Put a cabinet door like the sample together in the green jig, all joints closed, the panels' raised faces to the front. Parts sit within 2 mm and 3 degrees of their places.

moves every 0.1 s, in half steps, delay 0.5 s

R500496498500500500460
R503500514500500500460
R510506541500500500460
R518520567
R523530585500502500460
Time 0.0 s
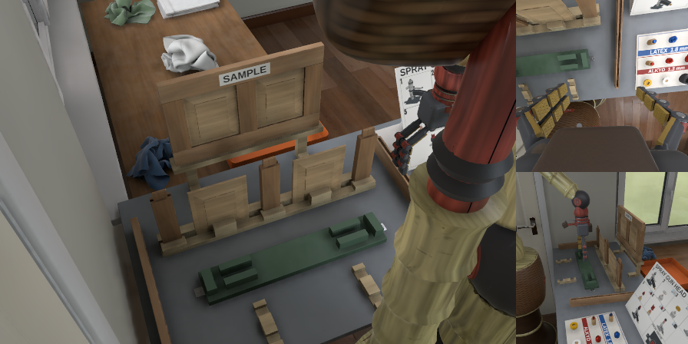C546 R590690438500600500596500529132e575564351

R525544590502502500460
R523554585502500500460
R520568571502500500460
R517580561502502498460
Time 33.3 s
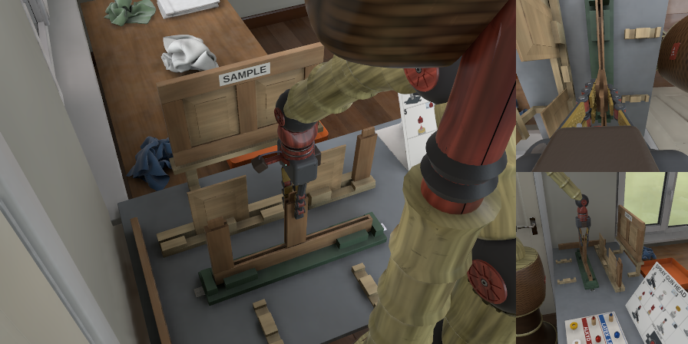C546 R516709423500600501536501407018e552569355

hold
hold
hold
hold
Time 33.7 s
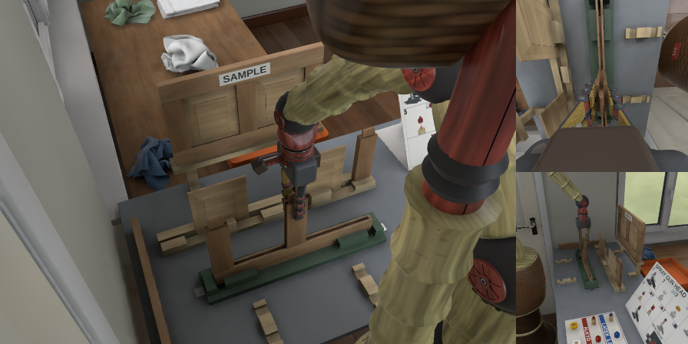C546 R516710423500600501536501407018e552569356

hold
R502498498500500500523
hold
hold
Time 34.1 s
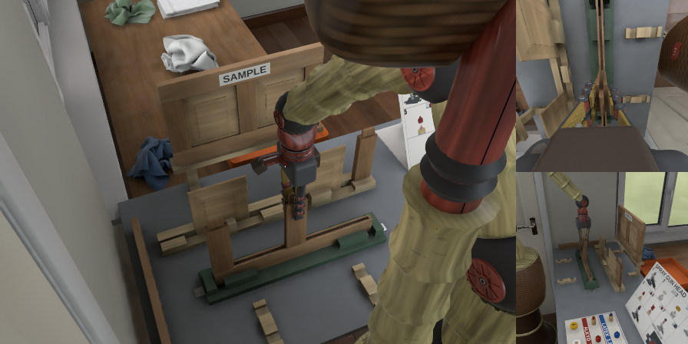C546 R516710423500600501536501407018e552569355

hold
hold
R504496500
hold
hold
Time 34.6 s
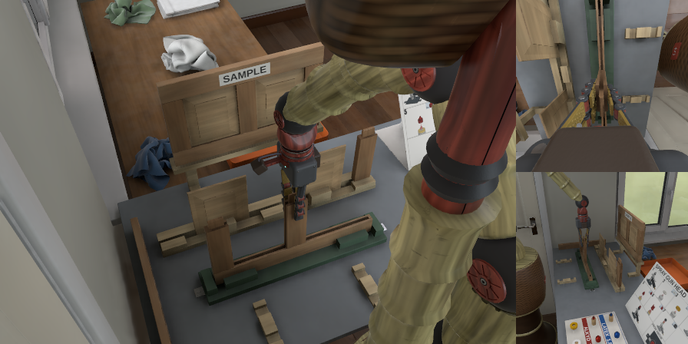C546 R516710423501600501536501407019e552569355

R502492498
R502472498
R502446498
R502416498
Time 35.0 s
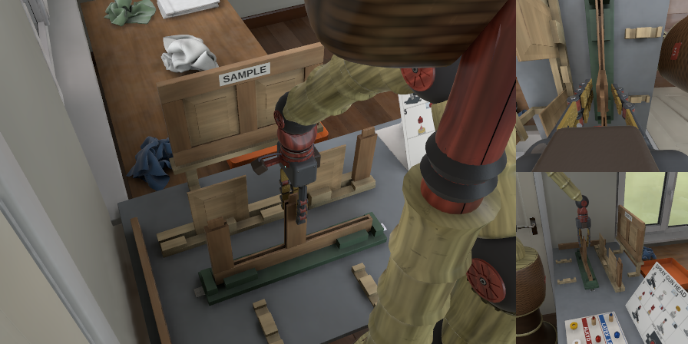C546 R516710423500600501536501407041e552569355

R506400502
R521402523
R538426546
R556466569
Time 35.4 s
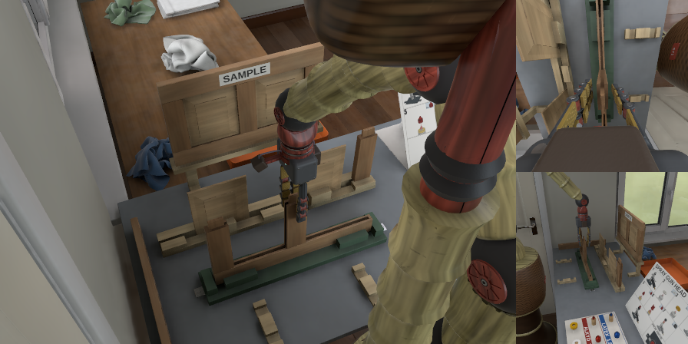C546 R516705423500600501536501407041e553567352

R567498586
R575514590
R575516588
R575516586
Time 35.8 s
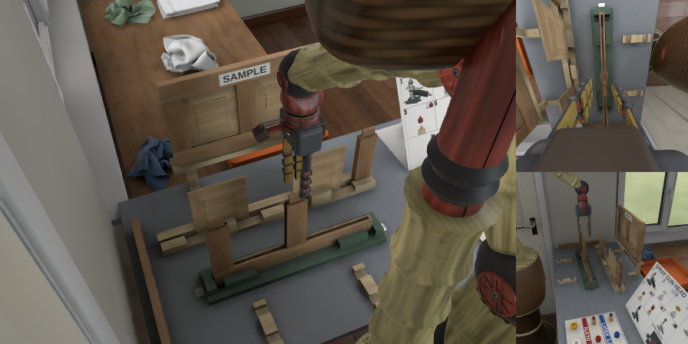C546 R519688426500600502536501407041e558564346

R575514588
R575514590
R573516590500500500500
R573518588
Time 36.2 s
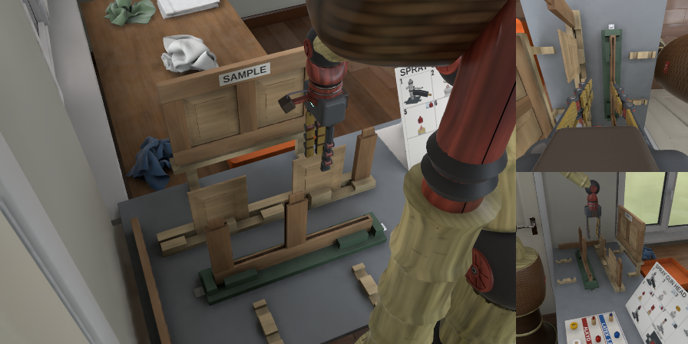C546 R534688446500600500536500407041e559567358

R573516586
R568512578
R556510567
R541508548
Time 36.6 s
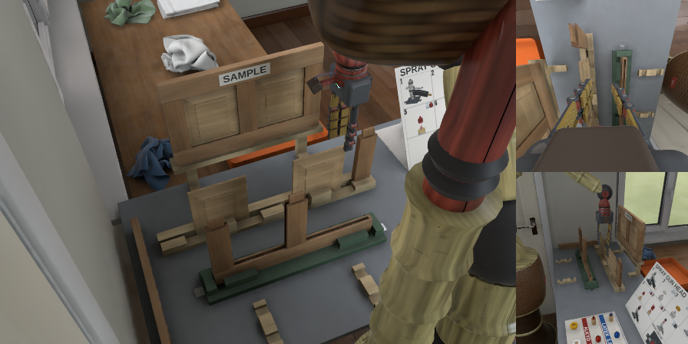C546 R549691465500600499536500407041e562572373

R526504529
R511500513
hold
hold
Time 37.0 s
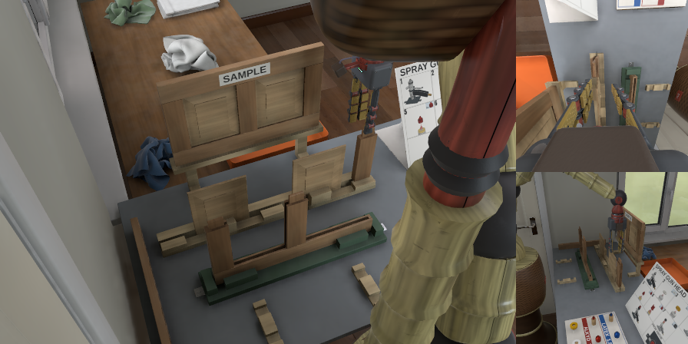C546 R562694480499600499536499407041e566578384

hold
hold
hold
hold
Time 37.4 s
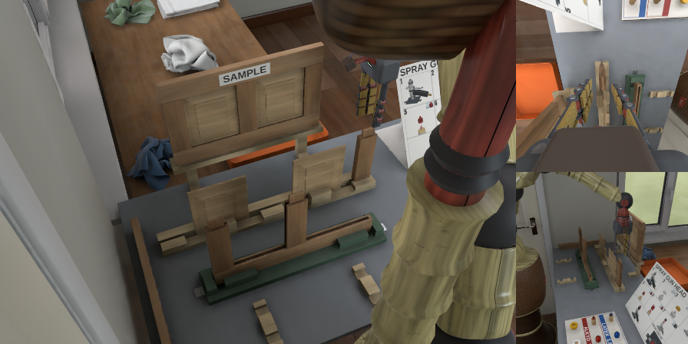C546 R566695486500600499536500407041e568582390

hold
R498496496
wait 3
R500516494
R500536492
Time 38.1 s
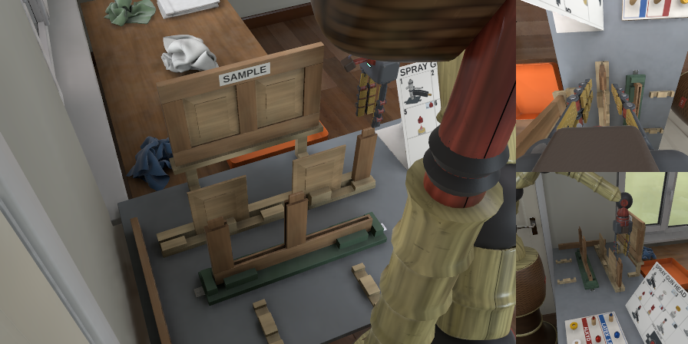C546 R566695486500600500536500407041e568582390

R500558492
R500568498
R500574496
R500570496
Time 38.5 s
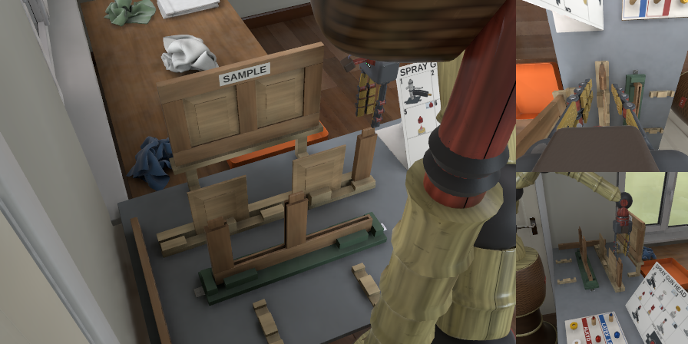C546 R566696485500600500536500407041e568582390

R500552496
R500536496
R500514498
hold
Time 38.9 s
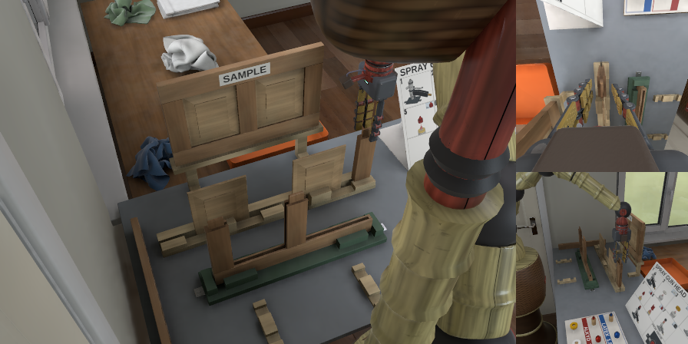C546 R566711485500600499536499407041e568588395

hold
R498496496
hold
hold
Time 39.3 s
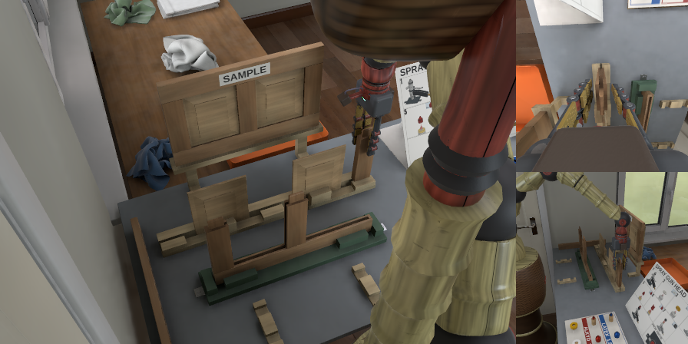C546 R566720485500600500536500407041e568591398

hold
R500496498500500500460
hold
hold
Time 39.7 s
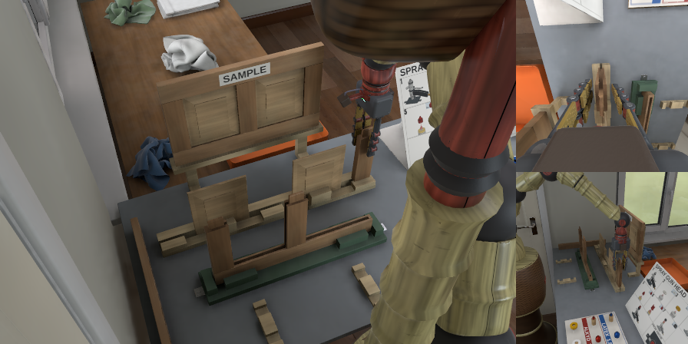C546 R566720485500600500536500407041e568591398

hold
hold
hold
hold
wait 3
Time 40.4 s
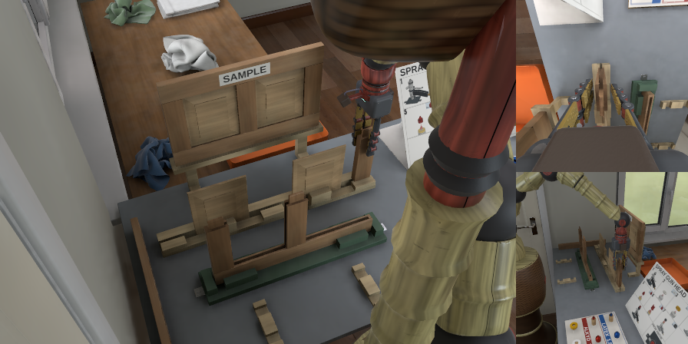C546 R566720485500600500536500407031e568591398

R500486498
R500464498
R500436498
R500414498
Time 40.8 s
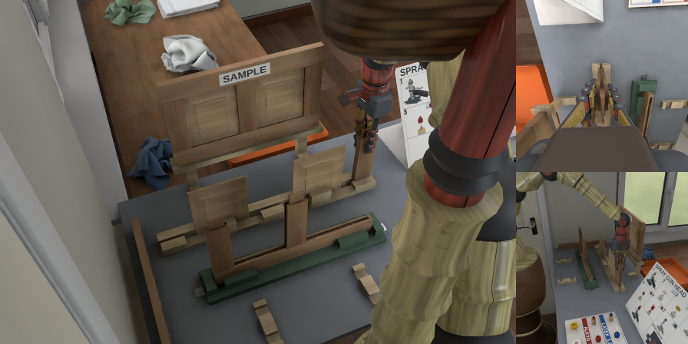C546 R566720485500600500536500407019e568591398

R498410492500490500500
R497418484500472500500
R495442474498452500500
R496466468498438500500
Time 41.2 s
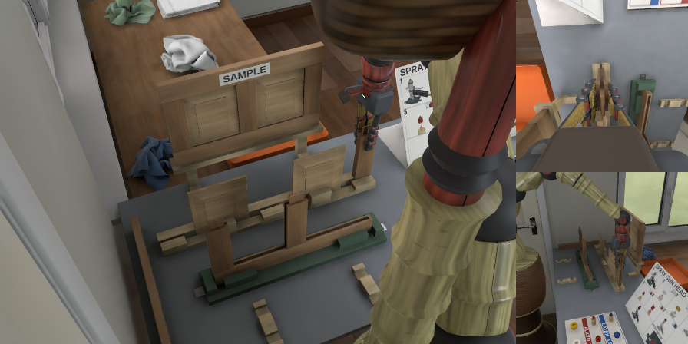C546 R566713485500600500536500407018e568588395

R494486462498428500500
R494496460500426500500
R494498460500426500500
R496500462500426500500
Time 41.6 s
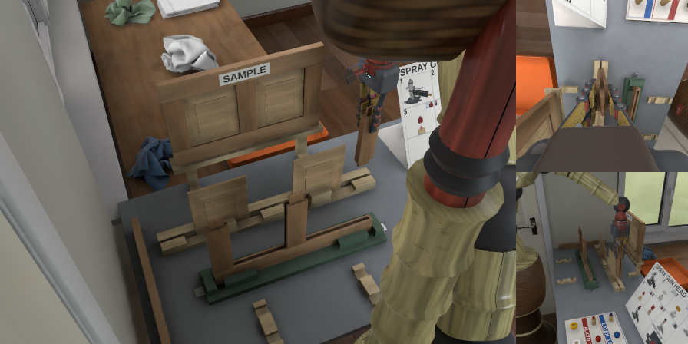C546 R566697482500600500553500415018e568581387

R496502462498424500500
R494502460498424500500
R494500462500424500500
R494500460500426500500
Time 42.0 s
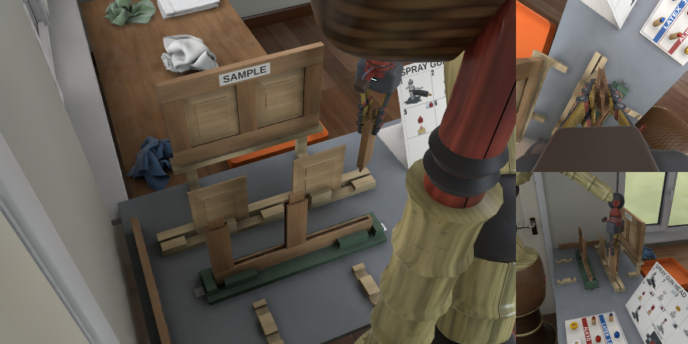C546 R565696475500600500585500447018e568578383

R496500460498426502500
R496500460498426502500
R496500462500424500500
R494502460500424500500
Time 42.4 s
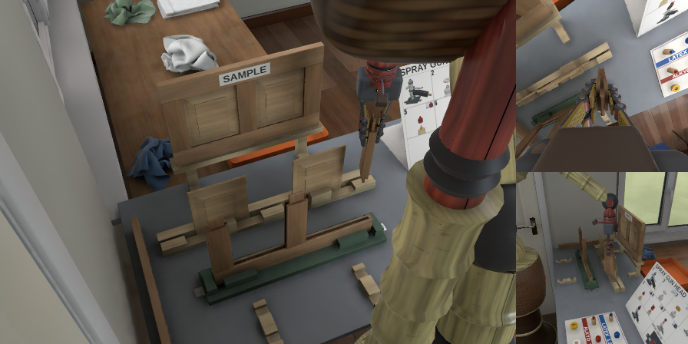C546 R563698467501600500600499499018e567575378

R494500462500426500500
R496500460498426500500
R496500460498424500500
R496502462498424502500
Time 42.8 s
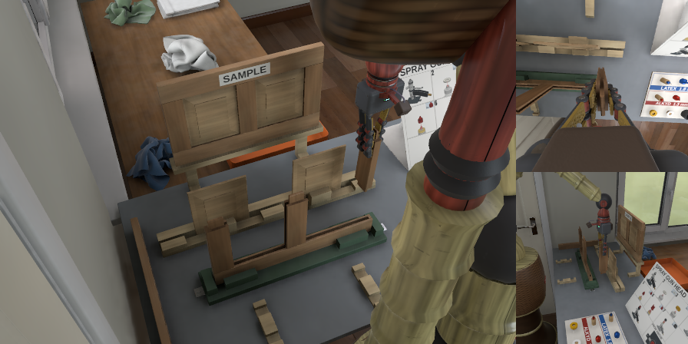C546 R562698459500600500582500557018e567572371

R496500462500426502500
R496500462500426500500
R496500464500432500500
R496500468498442500500
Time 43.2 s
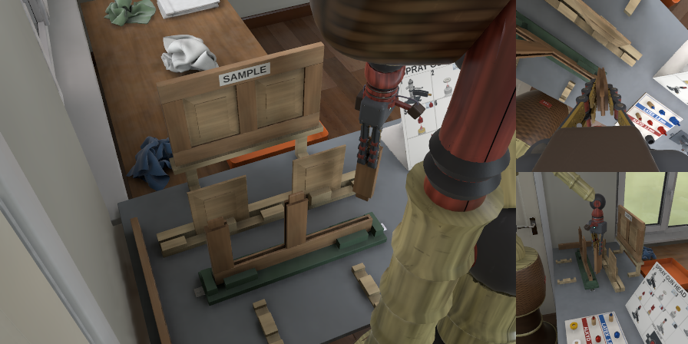C546 R561699451501600500541500591018e567570365

R497498478500456500500
R499498484500470500500
R501500490500482502500
R500502494
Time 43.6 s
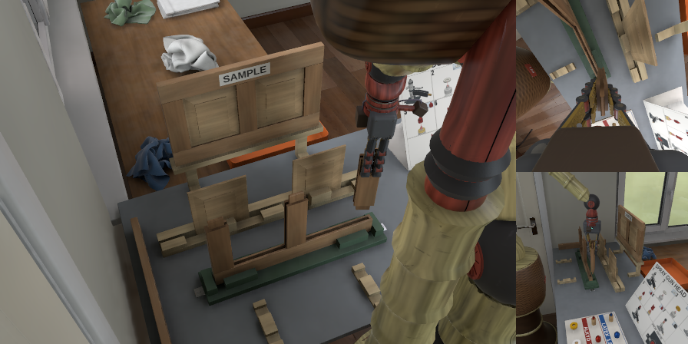C546 R560700443501600500489500599018e567568360

R502504496500498500500
hold
hold
hold
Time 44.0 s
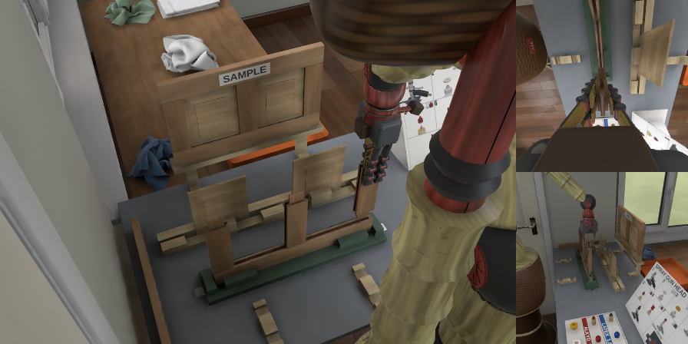C546 R559700440501600500467500594018e566567357

hold
hold
hold
hold
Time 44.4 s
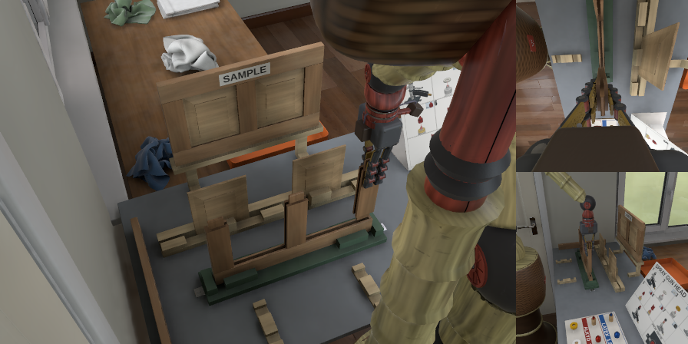C546 R559701439501600500465500594018e567567358

hold
hold
R502496498
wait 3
R502500498
R504504500502500500500
R504506500502500502500
R504506498504500502500
R504506498
R502506498
R502508498
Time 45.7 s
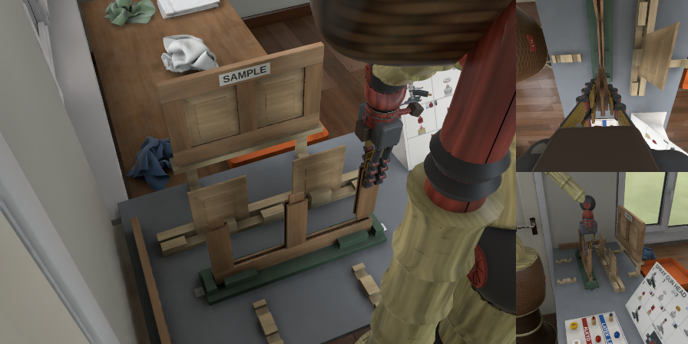C546 R560702440501600500465500594018e567568358

R500508498
R500508498
R500508498
R502508498
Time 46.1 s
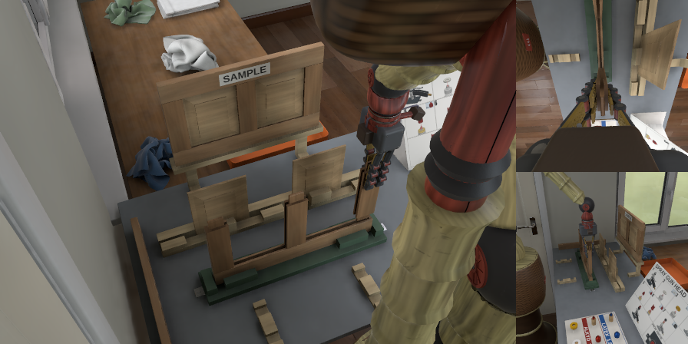C546 R560704440500600502465498594018e567568358

R502506498
R502506498
R500506498
R500508498
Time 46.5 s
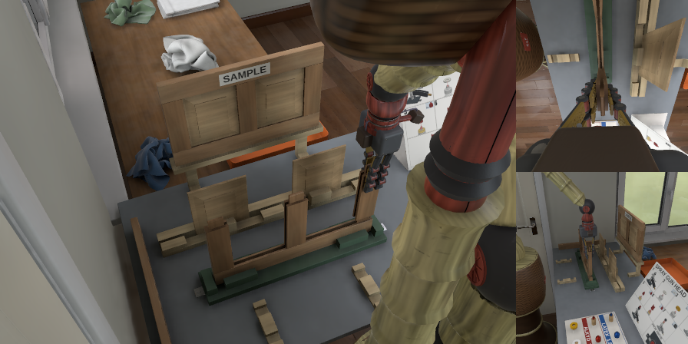C546 R560707440500600502465498594018e567569360

R500508498
R502508498
R502506498
R502506498
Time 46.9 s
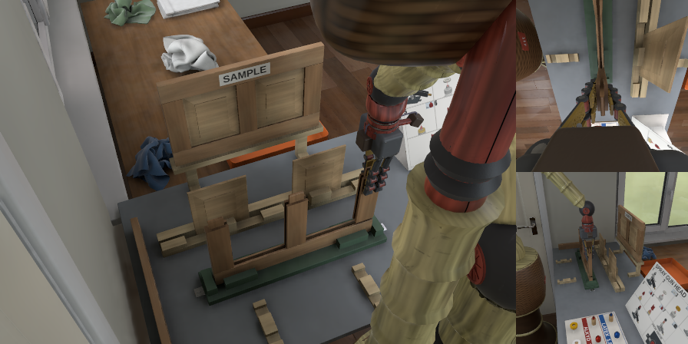C546 R560709440500600502465498594018e567569361

hold
R502498498
hold
hold
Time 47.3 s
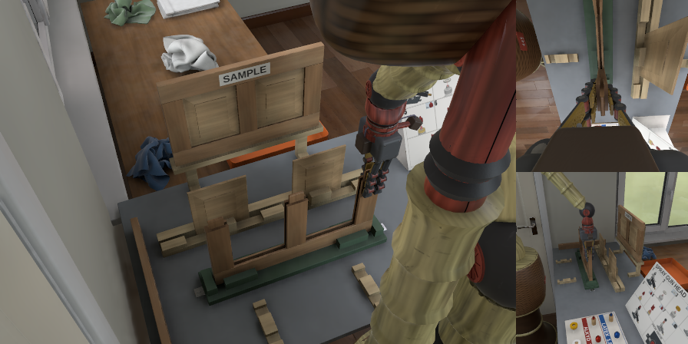C546 R560710440500600502465498594018e567570362

hold
hold
hold
R500498498500500500523
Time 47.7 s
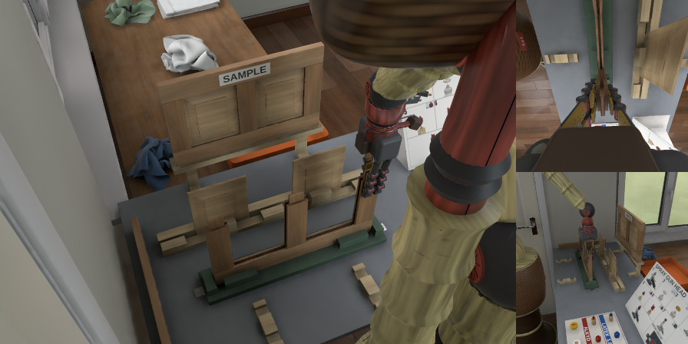C546 R560710440500600502465498594018e567570362

hold
hold
hold
R502496498
hold
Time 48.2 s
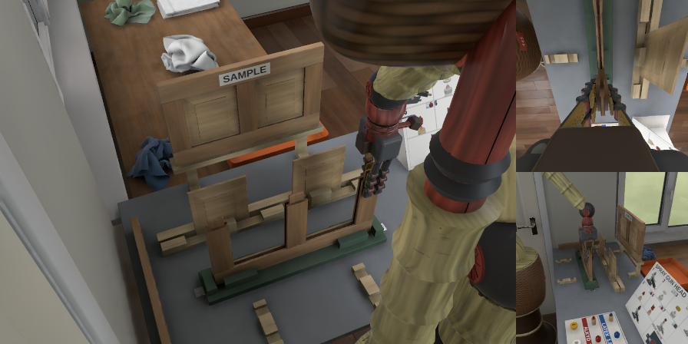C546 R560710440500600502465498594018e567570362

hold
hold
R500488500
R500466500
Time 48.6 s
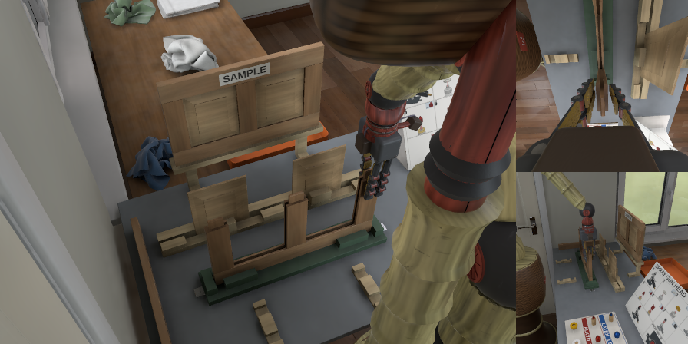C546 R560710440500600502465498594035e567570362

R500436498
R502410496
R494402508
R478412531
R461444558
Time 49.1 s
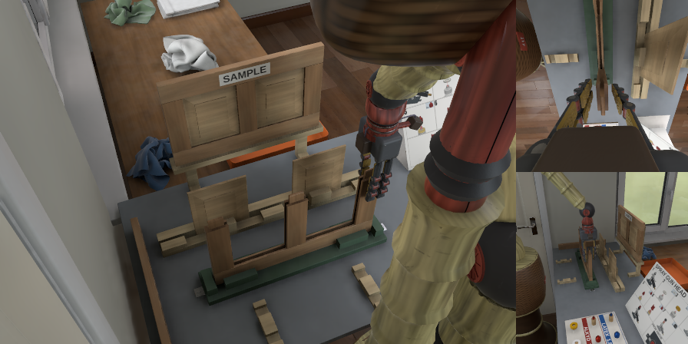C546 R560709440500600502465498594041e567569360

R448486579496500500500
R441520589496500500500
R441538589
R446546581500500500500
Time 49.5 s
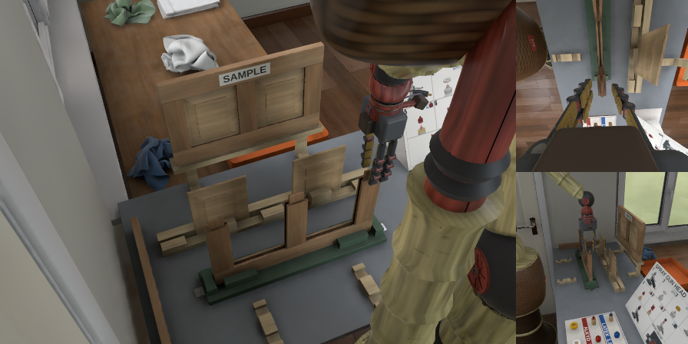C546 R559691441499600502465497594041e567565353

R454556568
R465558552
R478548535
R489530517
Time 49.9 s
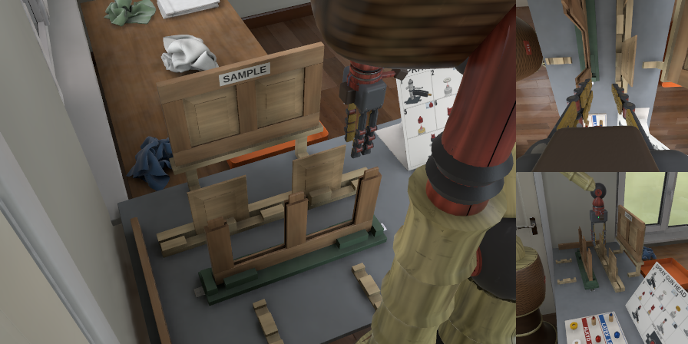C546 R548690458500600500465500594041e562571369

R498512506
hold
R502498498
hold
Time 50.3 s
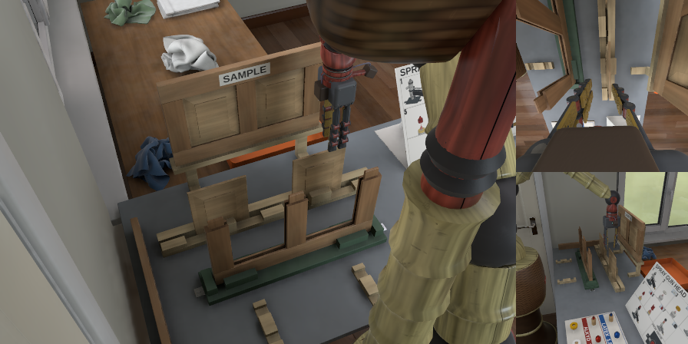C546 R539701472501600499465501594041e557580383

hold
hold
hold
hold
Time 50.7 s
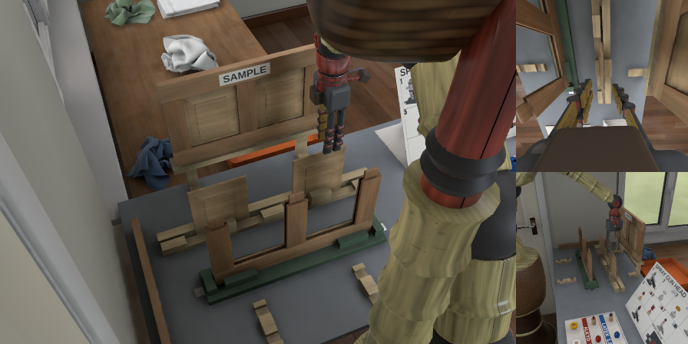C546 R538704473500600500465500594041e557581384

R500516496
R500538496
R500562496
R500570498
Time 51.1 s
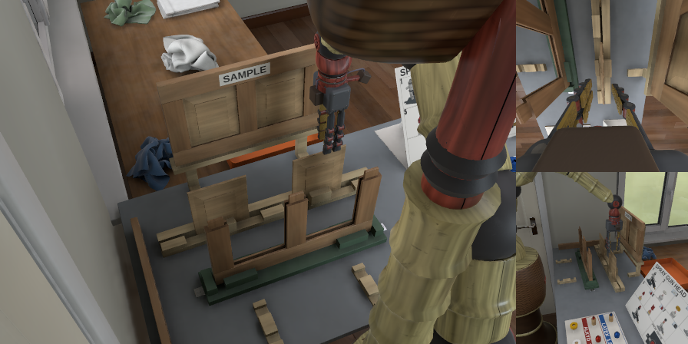C546 R538704473500600500465500594041e557581385

R502574496
R502568498
R502554496
R502536498
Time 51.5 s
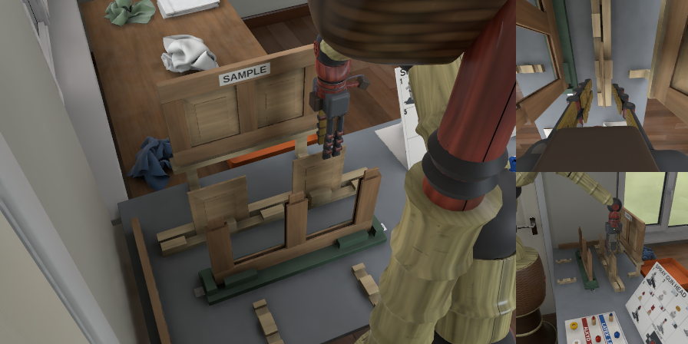C546 R538710473500600500465500594041e556582386

R502516498
hold
hold
hold
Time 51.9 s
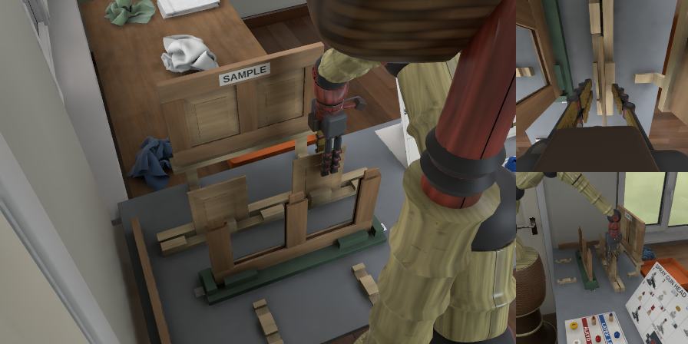C546 R538725473500600499465501594041e555589392

hold
hold
hold
R500496498500500500460
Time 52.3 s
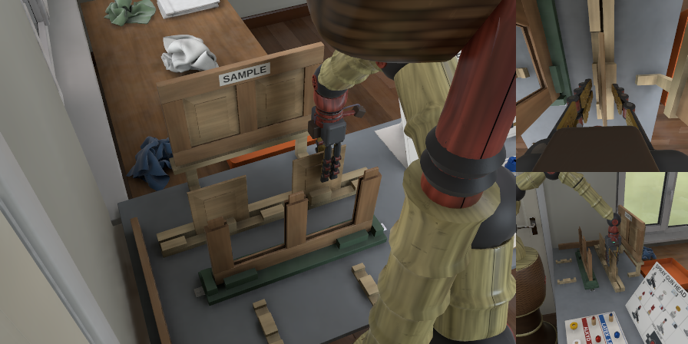C546 R538729473500600500465500594041e555591394

hold
hold
hold
hold
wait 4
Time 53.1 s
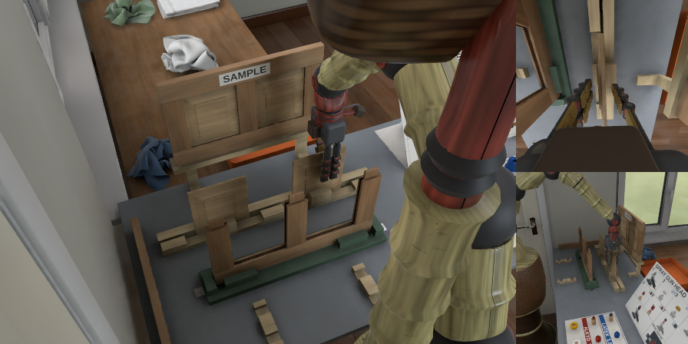C546 R538729473500600500465500594040e554591394

hold
hold
hold
R502486498
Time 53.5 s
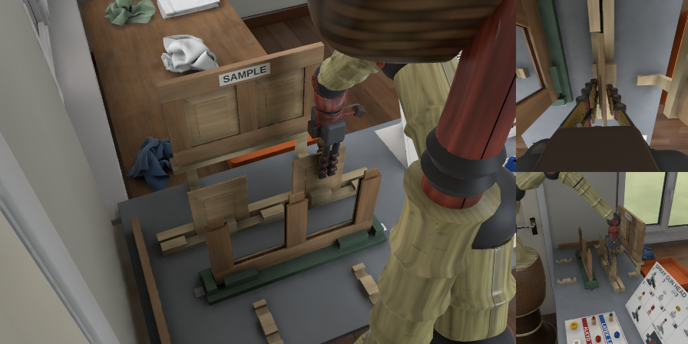C546 R538729473500600500465500594013e554591394

R502466498
R502440498
R502418498
R500402498
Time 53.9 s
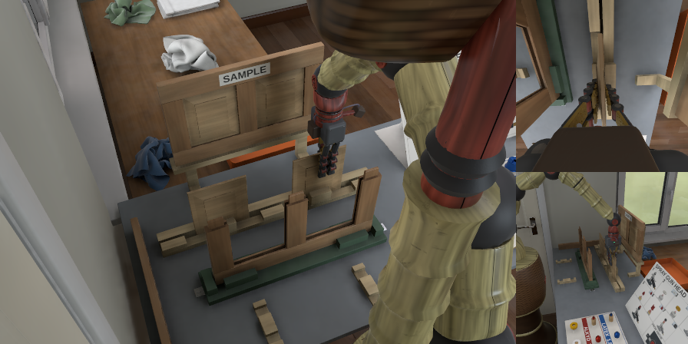C546 R538729473500600500465500594012e554591394

R500396496
R501396490
R501396480
R500398468
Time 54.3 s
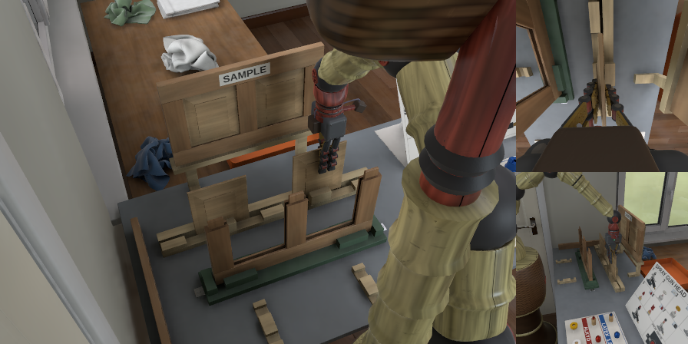C546 R538723473500600500465500594012e555588392

R500398458
R501400452
R501402452
R501404450
